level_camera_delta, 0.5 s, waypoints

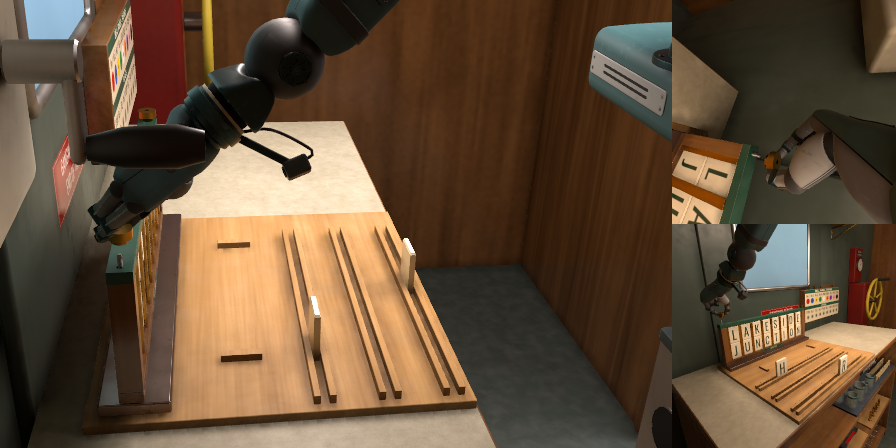R -209 361 732, -58 74 33, -49 0 -87, 13, tips 15 24 124, 16 60 125, 6 44 67. Base. Camera 597, 1 43 90, 100 -3 0

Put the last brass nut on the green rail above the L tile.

R500507499500500501487t500506499i501494498m500500498 B500500500
